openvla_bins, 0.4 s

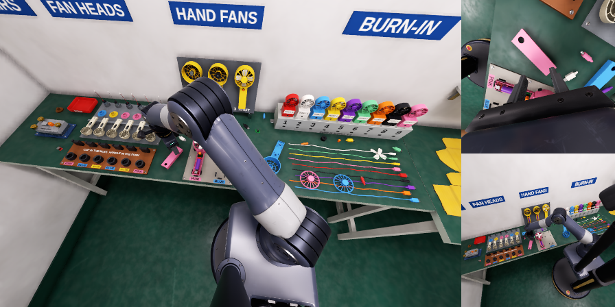R -261 -26 777, 0 50 87, -57 -71 41, 47. Base. Camera 743, 0 -49 -87

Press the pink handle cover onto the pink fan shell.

110 143 137 128 91 62 110 128 128 128
